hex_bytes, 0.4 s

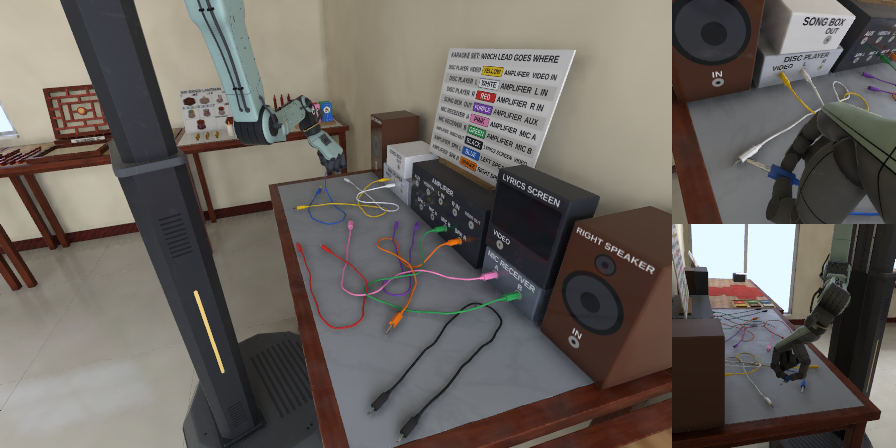R -42 448 1241, -4 95 31, 77 23 -59, 2, tips 23 40 128, 24 68 130, 8 54 75, -13 52 67. Base. Camera 1310, -3 49 87, 100 6 0

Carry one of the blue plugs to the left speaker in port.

8F985C7D682D87CA0DFEC8008008008008008008008008008008008008008007FD
